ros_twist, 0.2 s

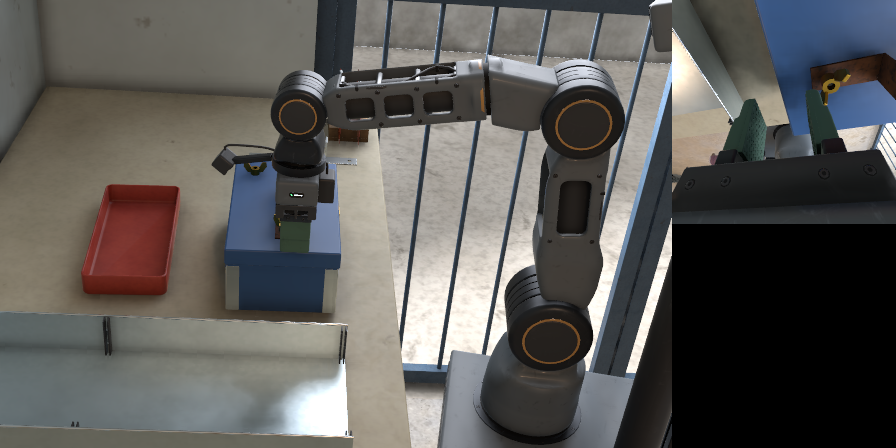R 414 30 955, 0 1 -100, 17 -99 -1, 41. Base. Camera 212 1094 1648, 12 -84 -53, -98 -18 6

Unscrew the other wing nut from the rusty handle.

twist: {linear: {x: -0.052, y: -0.065, z: 0.002}, angular: {x: 0.00, y: 0.00, z: 0.00}}
gripper: {position: 0.041}
cmd_vel: {linear: {x: 0.000, y: 0.000}, angular: {z: 0.00}}
